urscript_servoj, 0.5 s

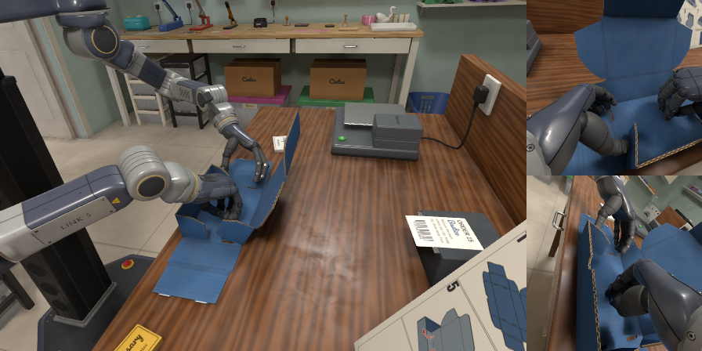R joints 45 48 -83 96 63 -55 -20, 475 -23 16, 8 14 -99, 46 87 16, 0, tips 13 46 121, 22 49 125, 3 49 124, -13 51 122, -27 53 109. L joints 71 51 -99 105 54 -41 49, 484 103 35, 0 -64 -77, -100 0 0, 66, tips 14 -6 124, 21 -87 125, 4 -88 126, -12 -88 121, -28 -90 109. Torso joints 482. Base. Camera 707 -505 448, -22 81 -54, 97 23 -4
servoj([0.7767, 0.8341, -1.4443, 1.6821, 1.0931, -0.9638, -0.3533]) # right
rq_move(255) # right
set_thumb([0.013, 0.046, 0.121]) # right
set_index([0.022, 0.049, 0.125]) # right
set_middle([0.003, 0.049, 0.124]) # right
set_ring([-0.013, 0.051, 0.122]) # right
set_little([-0.027, 0.053, 0.109]) # right
servoj([1.2319, 0.8868, -1.7211, 1.8406, 0.9487, -0.7184, 0.8551]) # left
rq_move(79) # left
set_thumb([0.014, -0.006, 0.124]) # left
set_index([0.021, -0.087, 0.125]) # left
set_middle([0.004, -0.088, 0.126]) # left
set_ring([-0.012, -0.088, 0.121]) # left
set_little([-0.028, -0.090, 0.109]) # left
set_torso([0.482])
set_base([0.000, 0.000, 0.0000])

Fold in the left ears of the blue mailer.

servoj([0.7732, 0.8246, -1.4607, 1.6611, 1.0869, -0.9666, -0.3629]) # right
set_thumb([0.017, 0.068, 0.109]) # right
set_index([0.020, 0.035, 0.118]) # right
set_middle([0.004, 0.043, 0.121]) # right
set_ring([-0.013, 0.052, 0.122]) # right
servoj([1.1661, 0.8146, -1.7157, 1.8848, 0.7732, -0.7711, 0.9943]) # left
rq_move(83) # left
set_thumb([0.016, -0.007, 0.124]) # left
set_middle([0.004, -0.088, 0.125]) # left
set_little([-0.028, -0.091, 0.109]) # left
set_torso([0.480])
set_base([0.000, 0.000, -0.0001])
